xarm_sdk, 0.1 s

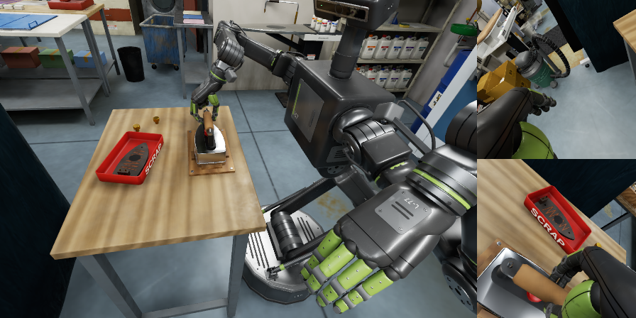R 397 -99 986, -15 1 -99, 99 -2 -15, 24, tips 14 28 124, 24 67 125, 6 67 125, -10 43 56, -22 42 51. L 270 480 1099, 1 0 -100, -97 -26 -1, 96, tips 15 12 123, 21 -106 124, 4 -106 125, -13 -107 122, -28 -104 102. Base. Camera 462 596 1406, -20 -73 -65, -98 20 6
right.set_servo_cartesian([397.3, -98.8, 986.0, -171.1, -0.1, 89.0])
right.set_gripper_position(208)
right.move_thumb(14.3, 28.3, 124.1)
right.move_index(23.5, 66.8, 124.9)
right.move_middle(5.9, 66.9, 125.3)
right.move_ring(-10.3, 43.0, 55.9)
right.move_little(-22.0, 41.8, 50.6)
left.set_servo_cartesian([269.6, 479.7, 1098.7, -179.5, -0.1, -75.1])
left.set_gripper_position(850)
left.move_thumb(15.0, 12.0, 123.1)
left.move_index(21.1, -105.7, 124.2)
left.move_middle(4.0, -106.2, 125.3)
left.move_ring(-12.6, -106.9, 121.5)
left.move_little(-28.2, -104.4, 102.2)
base.move(0.0, 0.0, 0.0)

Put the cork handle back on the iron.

right.set_servo_cartesian([397.2, -99.2, 984.4, -171.1, -0.1, 89.0])
right.set_gripper_position(80)
right.move_thumb(15.3, 52.3, 116.0)
right.move_index(22.5, 54.8, 121.9)
right.move_middle(5.9, 53.9, 120.3)
right.move_ring(-10.6, 42.5, 55.5)
right.move_little(-21.6, 41.7, 50.6)
left.set_servo_cartesian([269.8, 479.7, 1098.7, -179.5, -0.2, -75.1])
